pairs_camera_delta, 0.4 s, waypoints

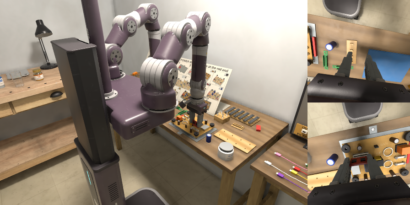R 223 105 1066, 5 88 47, -59 -35 73, 43. L 24 -40 1292, 4 89 45, -60 -34 72, 35. Base. Camera 678, -5 -88 -47

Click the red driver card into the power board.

R: position x=+0 y=-2 z=+4 rotation rx=-0.8 ry=-0.8 rz=+0.6 grip=-10 | L: position x=+0 y=+0 z=+0
